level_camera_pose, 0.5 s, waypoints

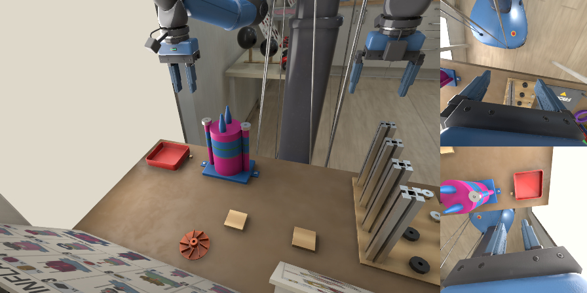R -118 241 609, 0 100 0, -96 0 29, 34. L 359 249 523, 0 100 0, 93 0 -36, 94. Base. Camera 462, -5 60 80, 100 8 0
R471560402500600500404500529034 L590562381500600500593500464094 B500500500

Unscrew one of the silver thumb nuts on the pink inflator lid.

R484568380500600499401500517034
